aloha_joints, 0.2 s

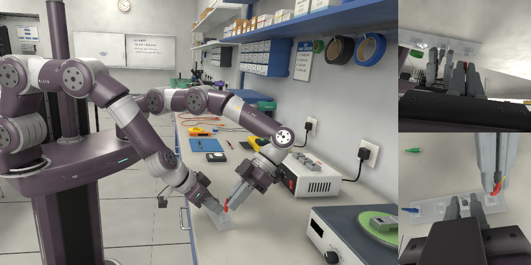R joints -28 19 58 67 104 22 -127, 504 133 28, 38 60 -70, 85 -53 0, 22. L joints 6 69 1 43 -149 -93 46, 556 126 63, -33 -55 -77, 85 -53 1, 8. Torso joints 658. Camera 835 -403 440, -58 76 -29, 79 61 4
[0.102, 1.198, 0.019, 0.759, -2.608, -1.621, 0.811, 0.08, -0.481, 0.329, 1.017, 1.164, 1.817, 0.378, -2.222, 0.24, 0.658]

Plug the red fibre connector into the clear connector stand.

[0.093, 1.202, 0.030, 0.766, -2.603, -1.594, 0.807, 0.00, -0.481, 0.343, 1.006, 1.164, 1.806, 0.379, -2.212, 0.17, 0.658]
